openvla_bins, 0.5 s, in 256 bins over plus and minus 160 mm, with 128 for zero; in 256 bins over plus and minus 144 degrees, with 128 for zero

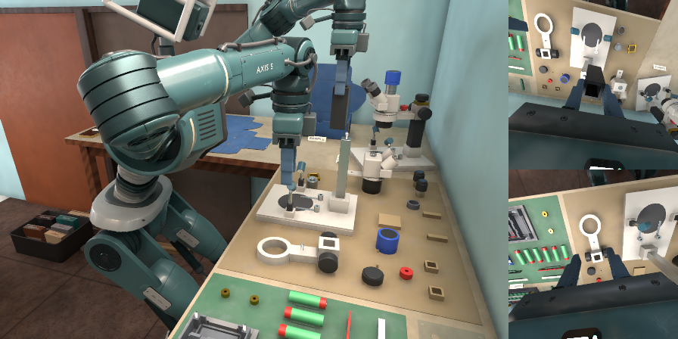R 65 4 665, 1 91 41, 20 -41 89, 48. L 193 -182 780, 0 91 41, 35 -39 85, 33. Base. Camera 472, -1 -91 -41

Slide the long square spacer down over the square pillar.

128 128 128 128 128 128 110 138 139 110 128 126 127 0 128 128 128
